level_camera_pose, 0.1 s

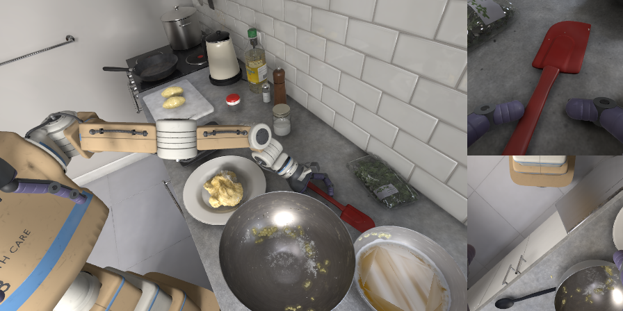R -323 281 160, 0 100 0, 33 0 94, 126, tips 0 -74 146, 0 74 147. L 169 643 404, 69 62 -38, -48 0 -87, 34, tips 0 26 130, 0 -25 131. Camera 649, -12 70 70, 98 17 0
R419570290500600500533500594126t500500500i500500500 L542661351569562462452500413034t500500500i500500500

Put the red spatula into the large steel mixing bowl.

L540661348569562462451500413033t500501500i500501500
